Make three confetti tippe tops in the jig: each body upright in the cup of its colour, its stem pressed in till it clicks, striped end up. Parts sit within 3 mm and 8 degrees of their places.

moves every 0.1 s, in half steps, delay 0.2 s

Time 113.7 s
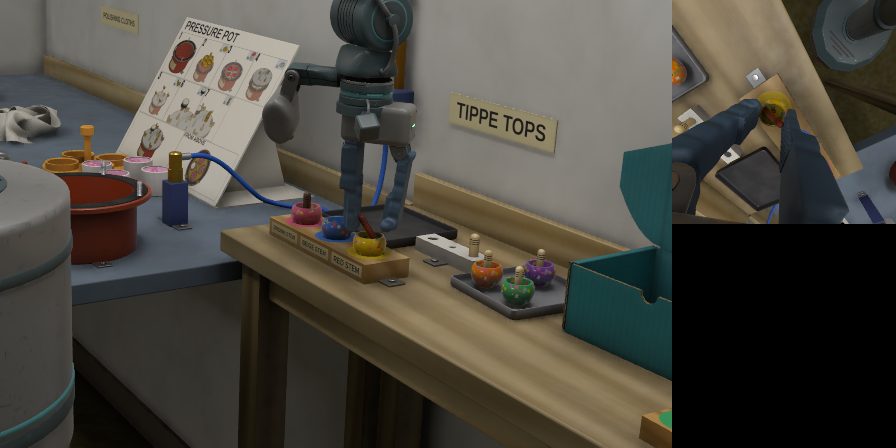C516 R514600584500600500404500527018e464460552

R501496497
hold
R497496499
hold
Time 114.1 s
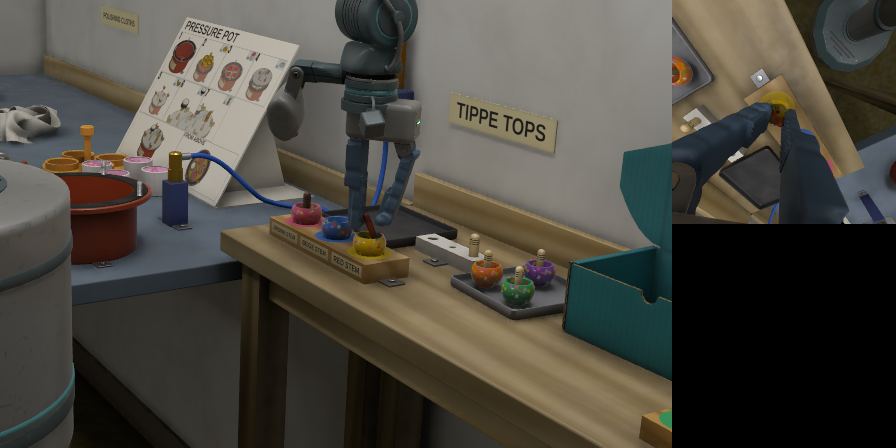C516 R515599584500600500404500527018e465460552

hold
hold
R500496500
R504496499
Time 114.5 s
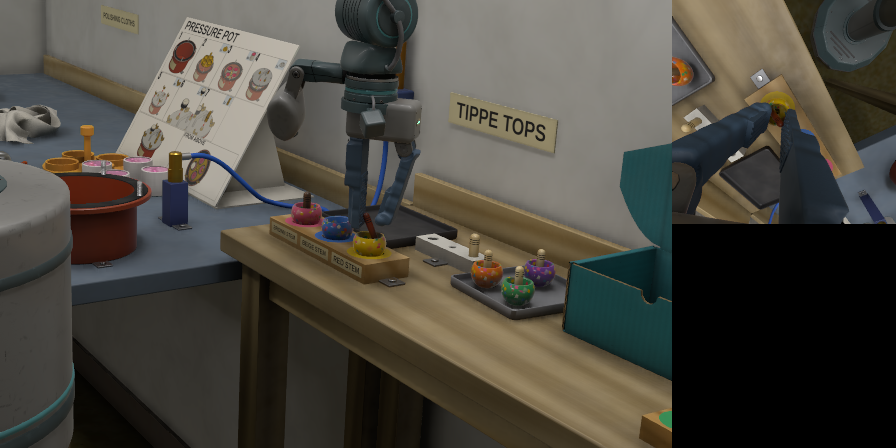C516 R515599584500600500404500527018e464460552

R506496498
R505498496
R505498496
R505500496
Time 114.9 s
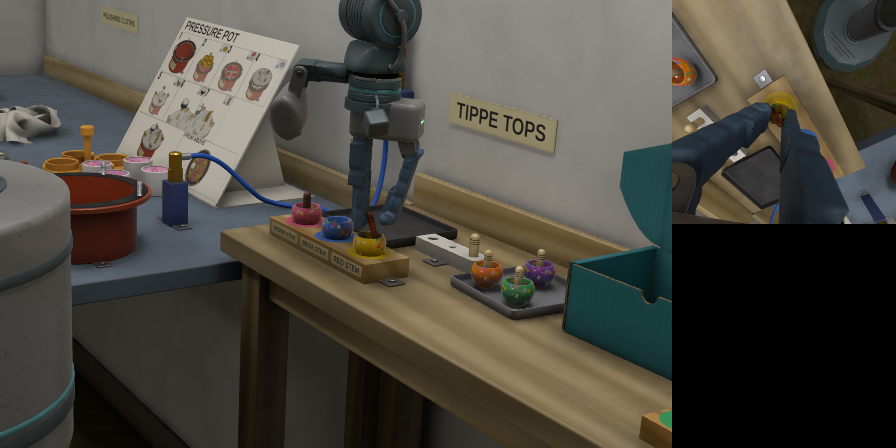C516 R517599583500600500404500526018e465461551

R504500499
R504502499
R504500499
R504500499
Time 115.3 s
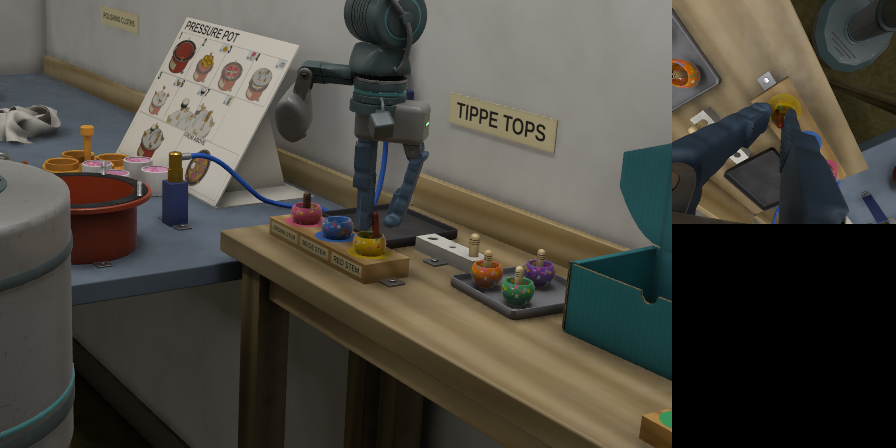C516 R518600583500600500404500527018e466461551

R502498499
hold
hold
R497496499500500500482
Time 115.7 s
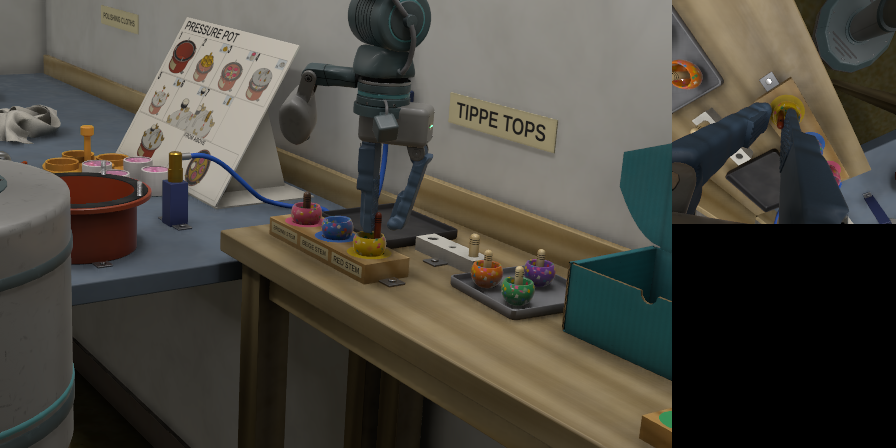C516 R519600583500600500404500527018e467462551

hold
hold
hold
hold
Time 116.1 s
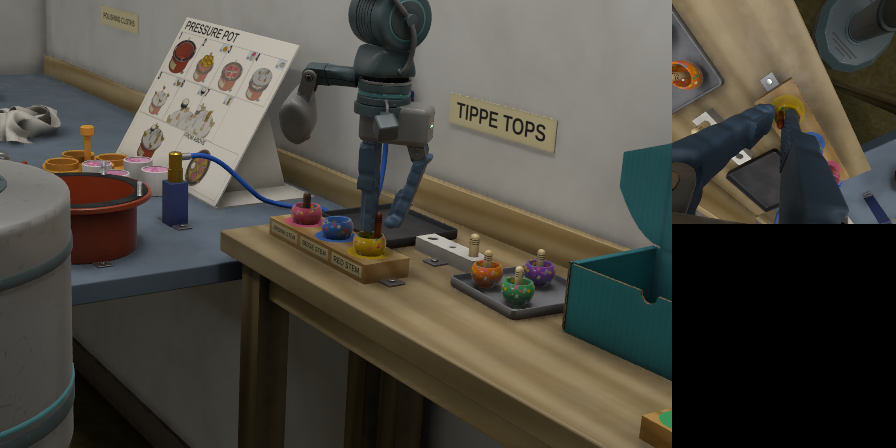C516 R519600583500600500404500527007e467462551

hold
R496494501
R496490500
R494486500
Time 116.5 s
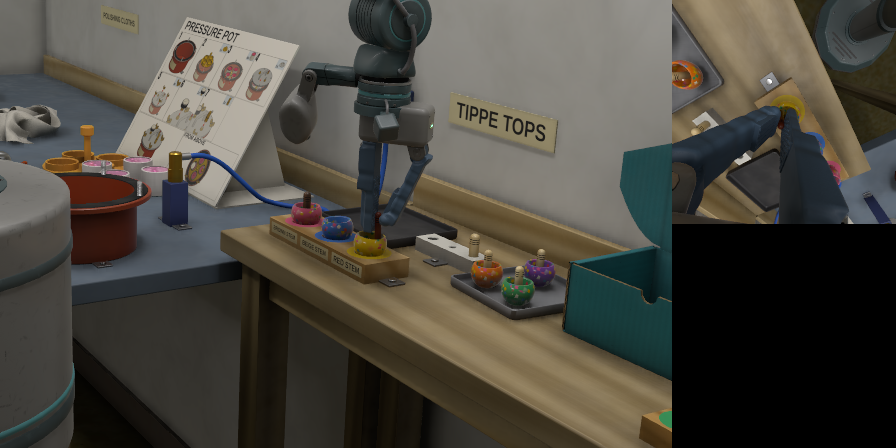C516 R519600583500600500404500527007e467462551

R490482502
R489482504
R489486504
R491490504
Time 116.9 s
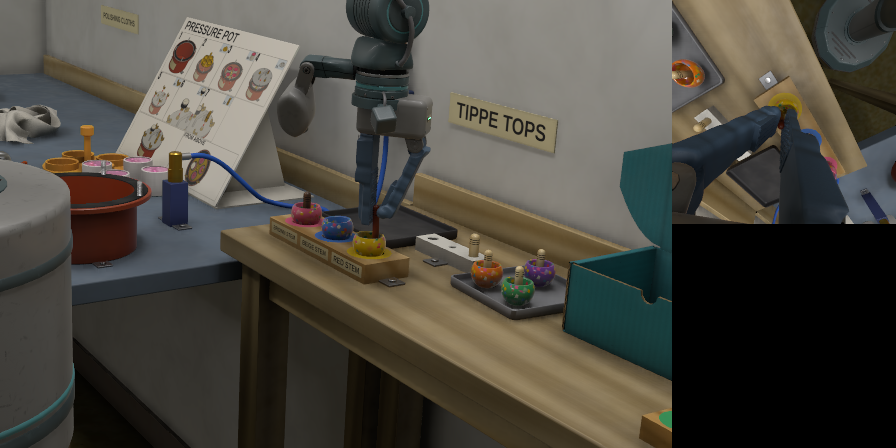C516 R518597583500600500404500527007e465460551

hold
hold
hold
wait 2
R497506499
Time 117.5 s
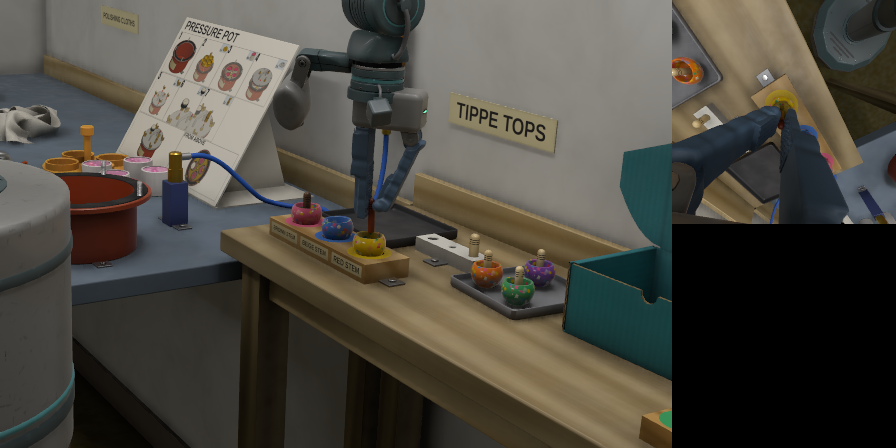C516 R517596584500600500404500527007e464459551

R495514498
R495518498
R497516497
R497516499
R498512501
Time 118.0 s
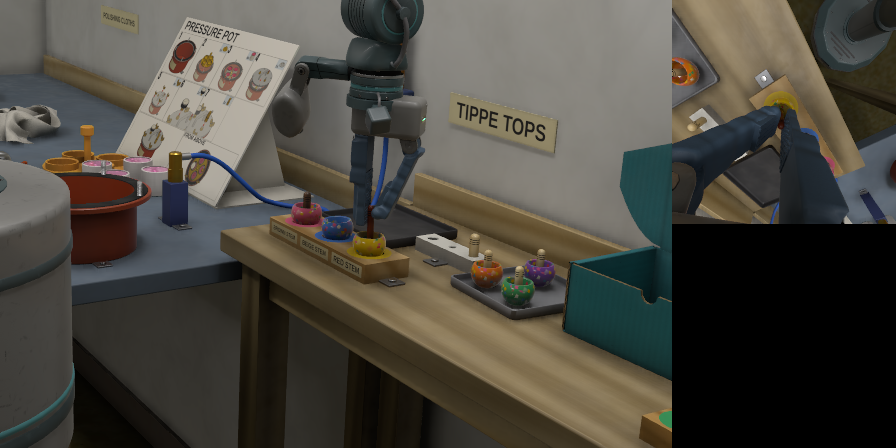C516 R517599583500600500404500527007e465461552

R496506501
hold
R497500499
hold
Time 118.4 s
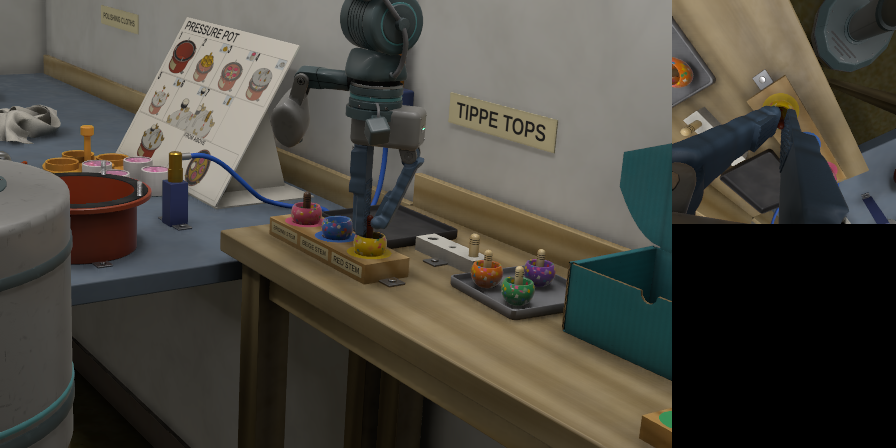C516 R517601584500600500404500527007e466462552

hold
R497498499
R497496499
hold
R497496499499500498510
hold
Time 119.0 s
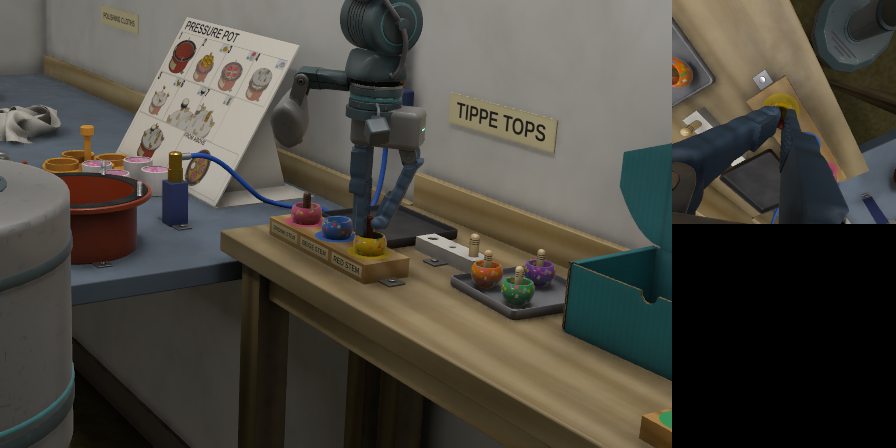C516 R517601583500600500404500527007e466462552

hold
hold
hold
hold
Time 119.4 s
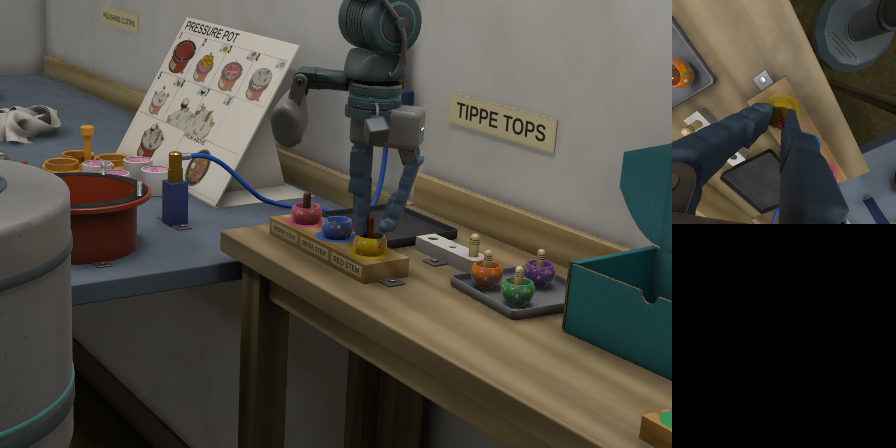C516 R517601583500600500404500527017e466462552

R496490500
R494484500
R494472500
R496466501
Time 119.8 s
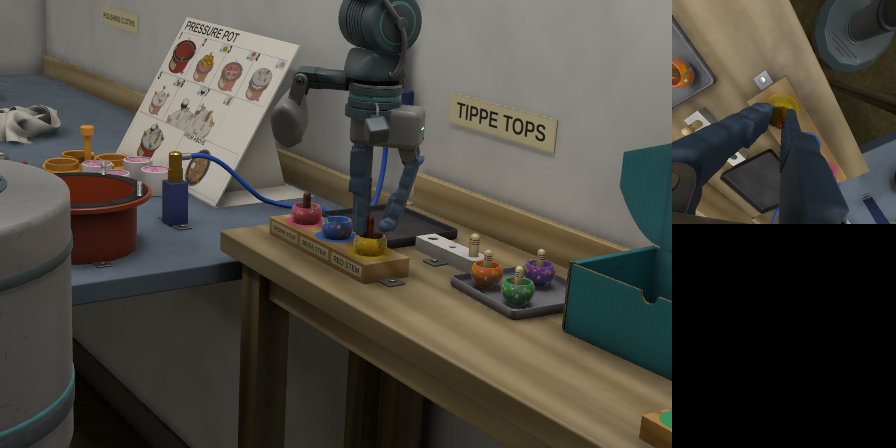C516 R517601583500600500404500527017e466462552

R498468501
R498478501
R497488499
hold
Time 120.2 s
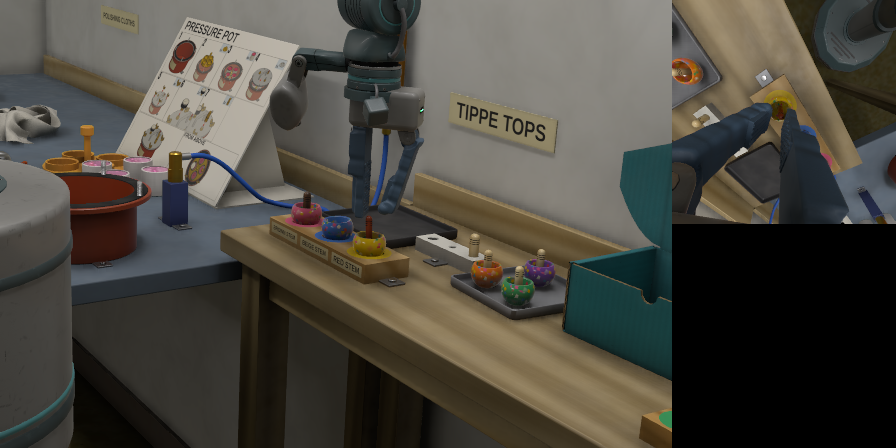C516 R516595584500600500404500527017e462458550

hold
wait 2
R506498498
R511500496
R511504496
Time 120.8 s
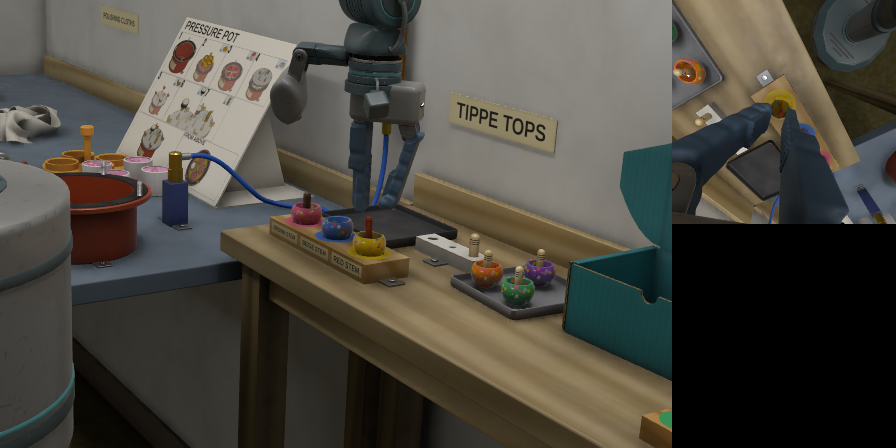C516 R516594584500600500404500527017e463458550

R506508498
R502508499
R500506500500500500500
R498506501
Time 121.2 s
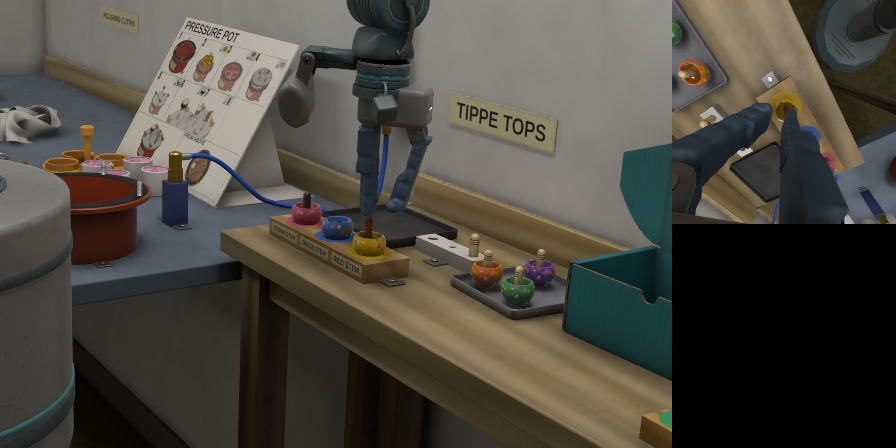C516 R519596583500600500404500527017e464460550

R497512499
R497518497
R497522497
R495522498
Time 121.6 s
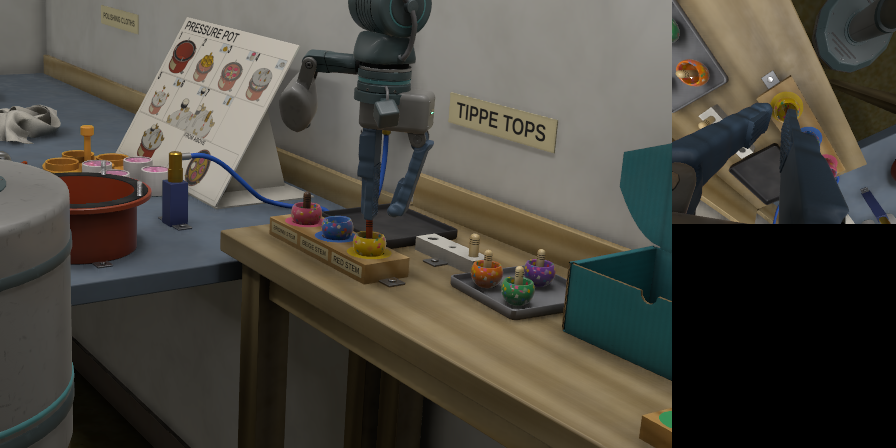C516 R519597583500600500404500527017e466461551

R492526497
R492526497
hold
hold
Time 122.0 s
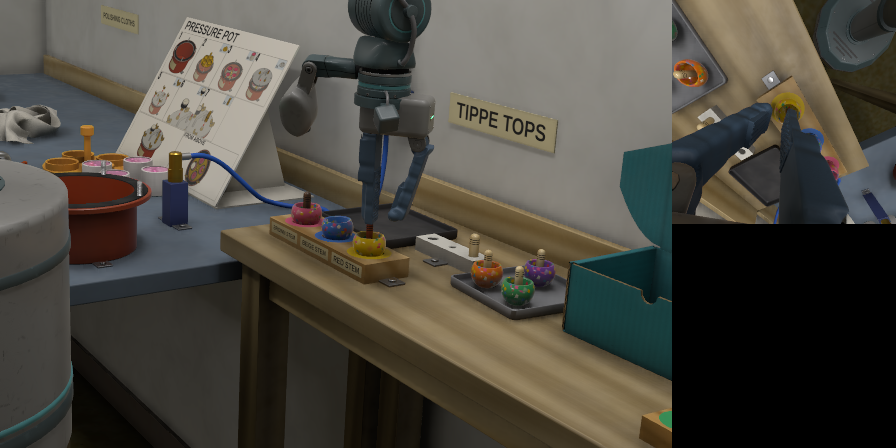C516 R519598583500600501404500527017e466461551

R495514498
R495504498
R494494500
R487486500
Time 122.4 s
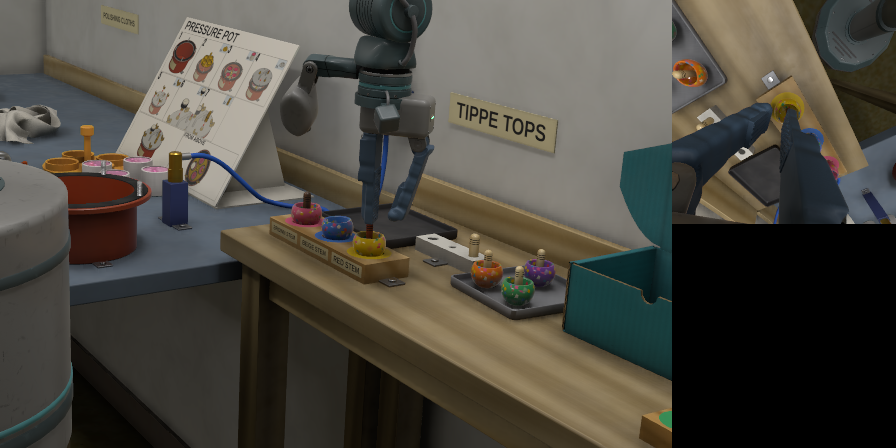C516 R519597583500600500404500527017e466461551

R482488503
R478498504
R484514504
R492524501
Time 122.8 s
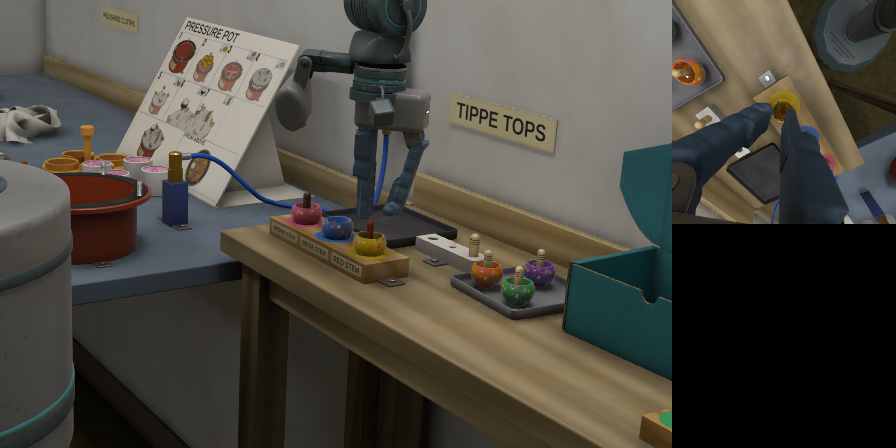C516 R517596584500600500404500527017e464459551

R499524498
R504516499
R502506499
hold
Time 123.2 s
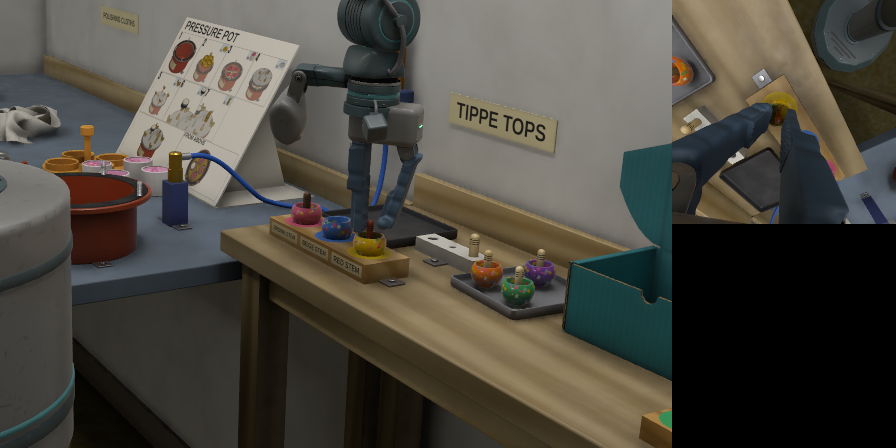C516 R516601584500600500404500527017e466462552

hold
R497498499500500500490
hold
hold
hold
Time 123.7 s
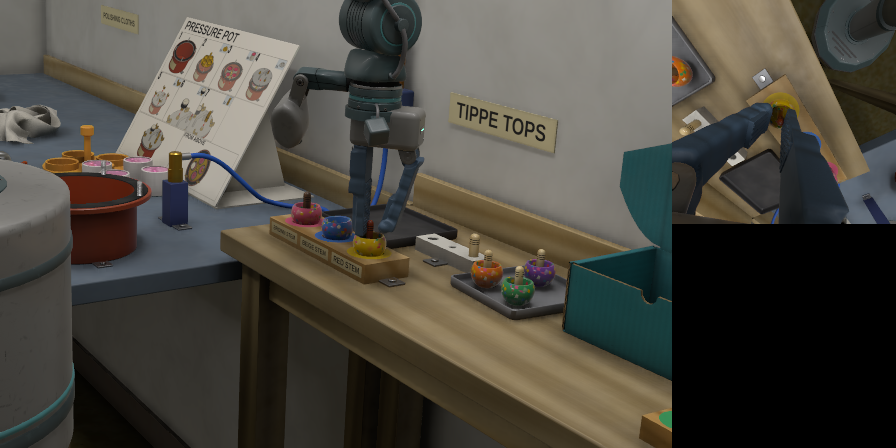C516 R517602584500600500404500527015e466462552

hold
R497498499500500500497
hold
hold
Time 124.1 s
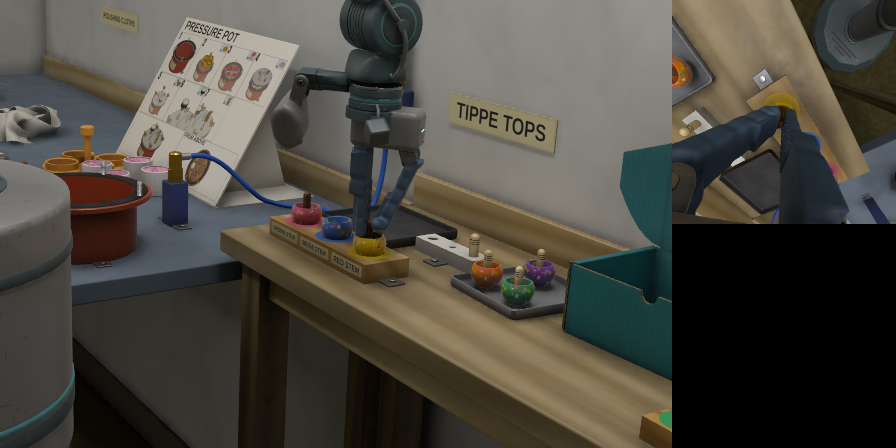C516 R517602584500600500404500527007e466462552

R497494499
R497492499
R497492499
R496492501
hold
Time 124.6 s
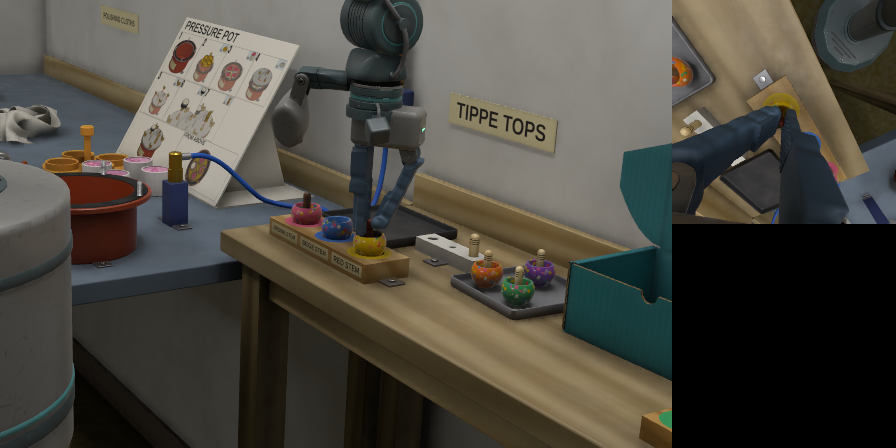C516 R517601584500600500404500527007e466462552

hold
hold
R497500499
R497502499
R497502499
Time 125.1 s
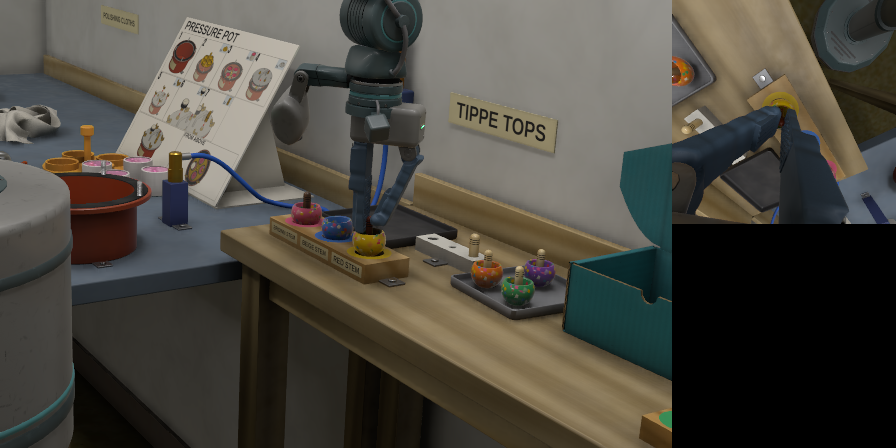C516 R517601584500600500404500527007e466462552

R497502499500500500512
hold
hold
hold
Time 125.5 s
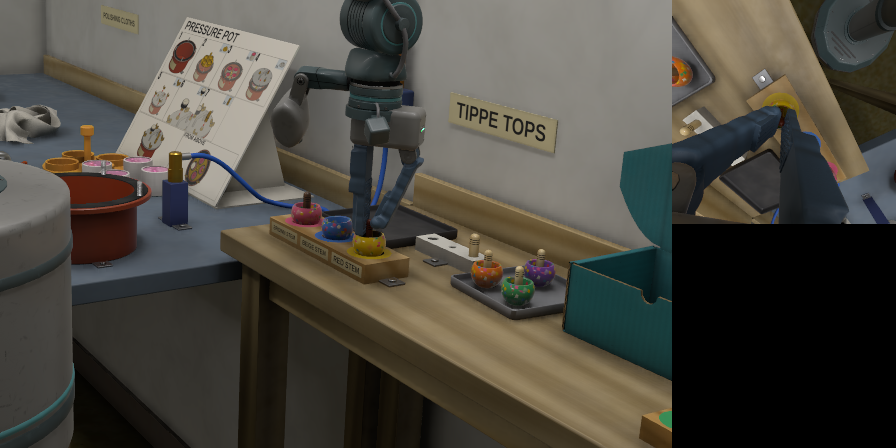C516 R517602584500600500404500527007e466462552

R498496501
R496486501
R494474500
R496466501500498500500
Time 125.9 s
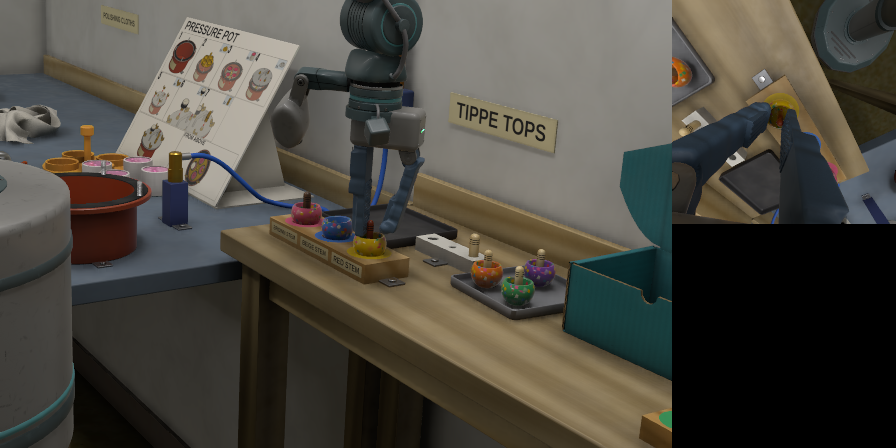C516 R517602584500600500404500527019e466462552

R507466502500496500505
R530470506500490500500
R555478509500484500500
R578488513500478500500
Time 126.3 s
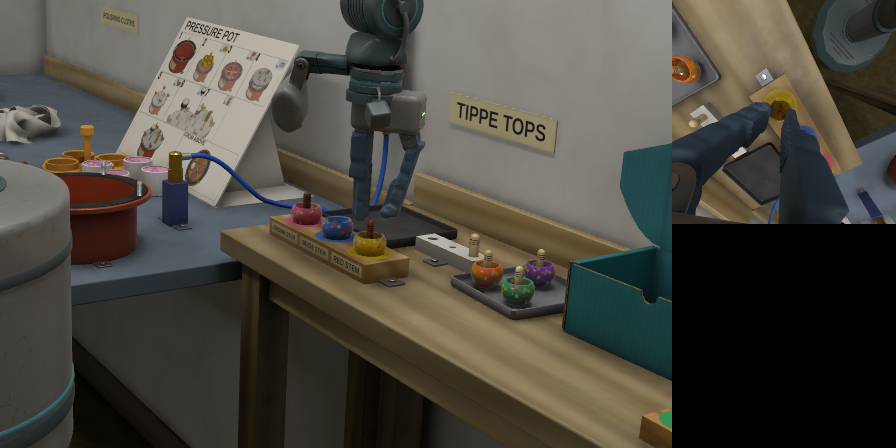C516 R518595584500600500403500524020e464460551

R592496517500474500500
R594500518501472497500
R587506516501474497500
R567516513501480497500
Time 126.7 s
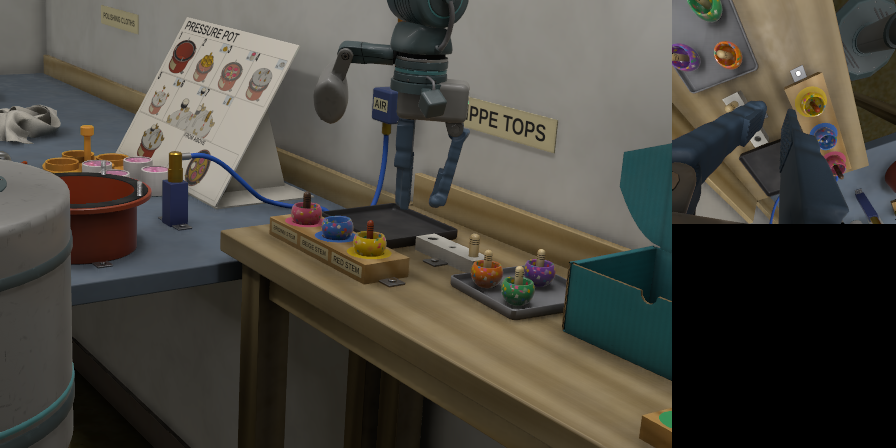C516 R532593587499600500401499511024e470466551

R546524508499486498500
R523526504499492498500
R509520501
R500510500
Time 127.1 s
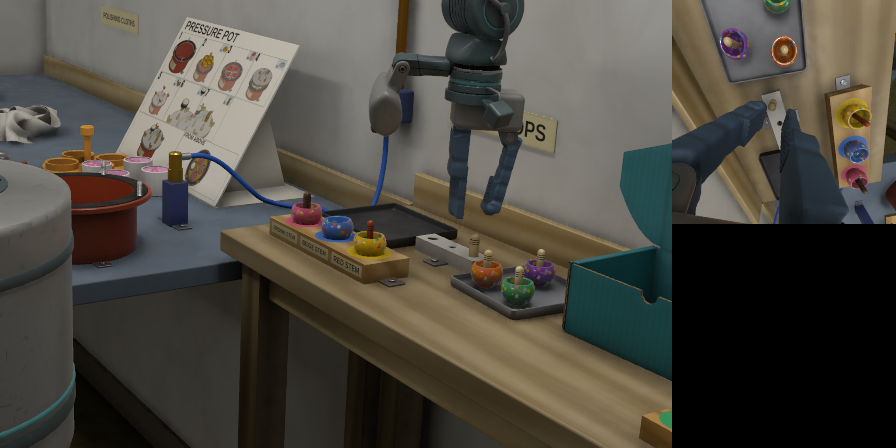C516 R547597590499600500400499495024e479477553

R498502501
hold
hold
hold
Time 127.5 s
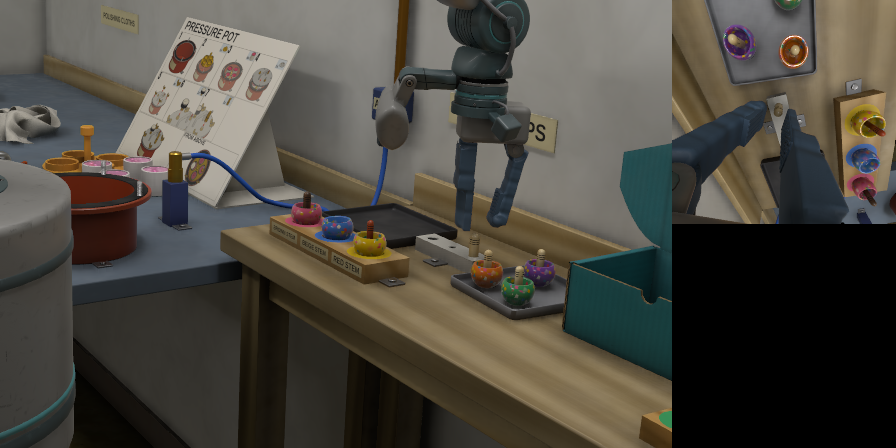C516 R549600590500600500400500494024e480479554

R497506497
R497518497
R497528497
R499530498
R502526499
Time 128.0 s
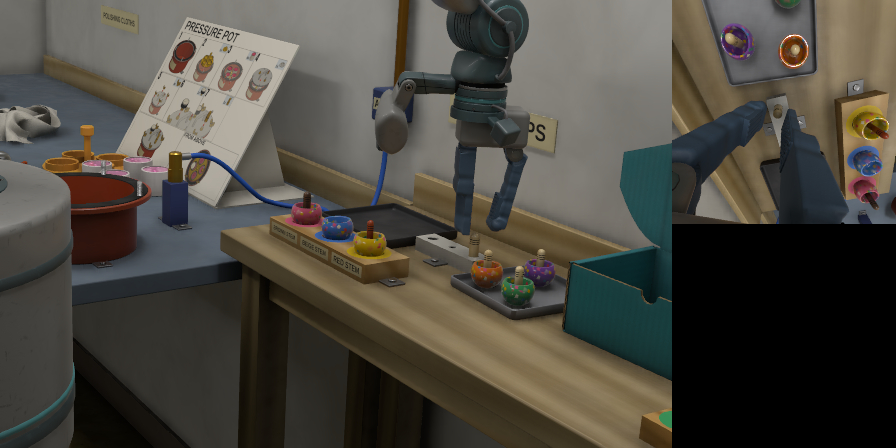C516 R549603590500600500400500494024e481481554

R502516499
R500506500
hold
hold
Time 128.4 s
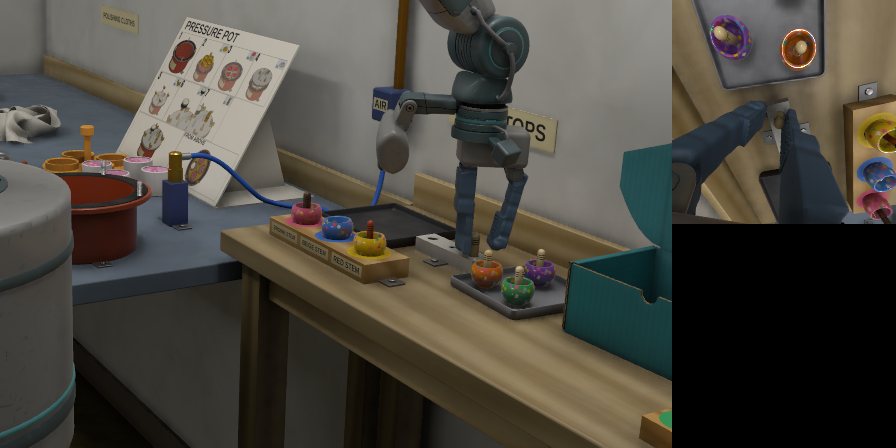C516 R549608590500600500400500494024e483484555

R497498499502500499477
hold
R498496501500500500500
hold
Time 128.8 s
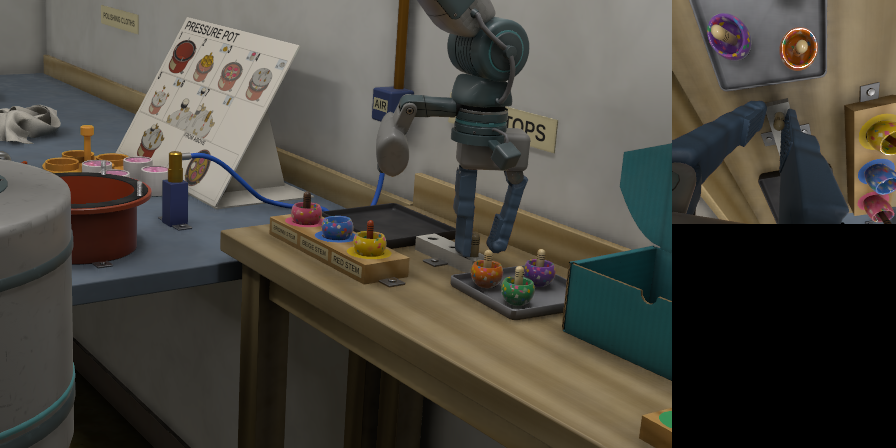C516 R549608590500600500400500494021e483485555

R498494501
R498490501
R500486500
R502482499
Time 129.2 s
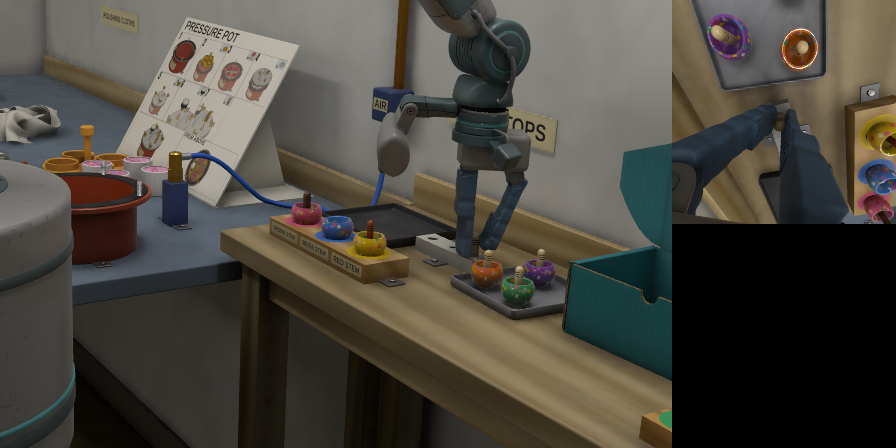C516 R549608590500600500400500494011e483485555

R503478501
hold
hold
R504476500
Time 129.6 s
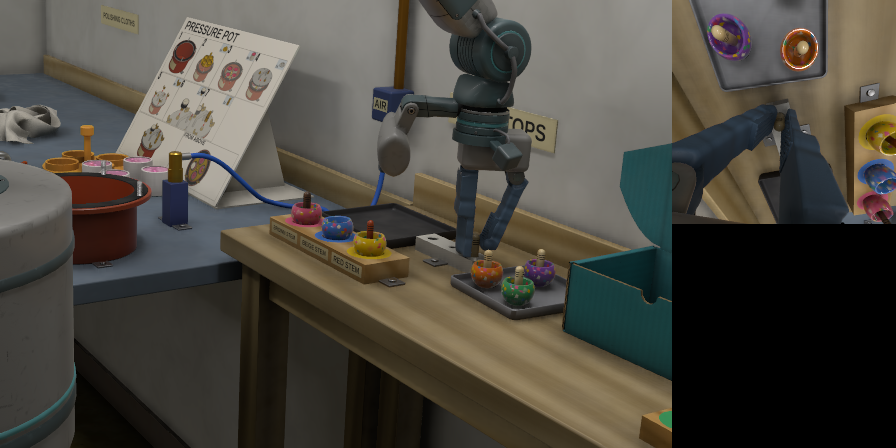C516 R549608590499600500400499494011e483485555

R507474502
R509474501
hold
hold
